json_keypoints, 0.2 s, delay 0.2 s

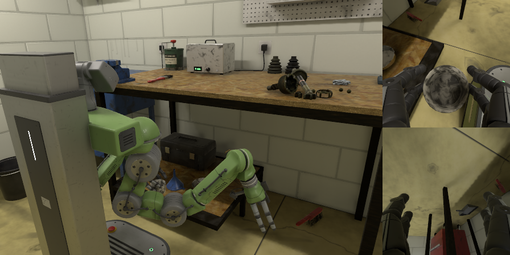R 321 -566 293, 23 -35 -91, 90 42 7, 126, tips 18 -74 147, 18 74 147, -18 74 147, -18 -74 147. L 368 -10 236, 24 -67 -71, -94 -33 0, 72, tips 18 44 147, 18 -44 147, -18 -44 147, -18 44 147. Camera -532 -799 942, 79 52 -33, 54 -84 -3
{"right": {"points": [292.9, -523.5, 401.5, 255.1, -596.8, 287.8, 387.0, -534.8, 297.8], "thumb": [18.4, -73.9, 146.7], "index": [18.4, 73.7, 146.7], "middle": [-18.4, 73.7, 146.7], "ring": [-18.4, -73.7, 146.7]}, "left": {"points": [339.1, 70.0, 320.3, 324.5, -25.4, 235.5, 411.2, 5.4, 235.7], "thumb": [18.4, 44.1, 146.8], "index": [18.4, -43.9, 146.8], "middle": [-18.4, -44.2, 146.7], "ring": [-18.4, 44.2, 146.6]}}

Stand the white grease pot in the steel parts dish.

{"right": {"points": [293.4, -522.8, 369.6, 255.5, -596.1, 255.9, 387.4, -534.2, 265.8], "thumb": [18.4, -73.8, 146.7], "ring": [-18.4, -73.6, 146.7]}, "left": {"points": [338.2, 70.4, 288.1, 323.4, -25.1, 203.2, 410.4, 5.8, 203.6], "thumb": [18.4, 43.9, 146.8], "index": [18.4, -43.7, 146.8], "middle": [-18.4, -40.1, 146.4], "ring": [-18.4, 39.3, 146.5]}}
